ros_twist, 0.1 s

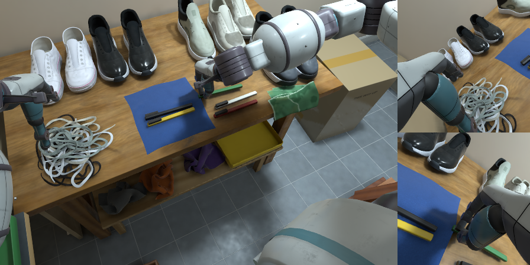R 692 -92 796, 5 -1 -100, 96 -27 5, 6, tips 21 44 153, 29 71 154, 6 71 154. L 730 370 963, 0 1 -100, -90 43 1, 119, tips 22 14 152, 30 -130 154, 6 -130 154. Base. Camera 196 320 1495, 44 -35 -83, -60 -80 1

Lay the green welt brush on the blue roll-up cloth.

right_twist: {linear: {x: 0.009, y: 0.019, z: 0.063}, angular: {x: 0.00, y: 0.00, z: 0.00}}
right_gripper: {position: 0.000}
right_thumb: {thumb_x: 0.000, thumb_y: 0.000, thumb_z: 0.000}
right_index: {index_x: 0.000, index_y: 0.000, index_z: 0.000}
right_middle: {middle_x: 0.000, middle_y: 0.000, middle_z: 0.000}
left_twist: {linear: {x: 0.000, y: 0.000, z: 0.000}, angular: {x: 0.00, y: 0.00, z: 0.00}}
left_gripper: {position: 0.119}
left_thumb: {thumb_x: 0.000, thumb_y: 0.000, thumb_z: 0.000}
left_index: {index_x: 0.000, index_y: 0.000, index_z: 0.000}
left_middle: {middle_x: 0.000, middle_y: 0.000, middle_z: 0.000}
cmd_vel: {linear: {x: 0.000, y: 0.000}, angular: {z: 0.00}}
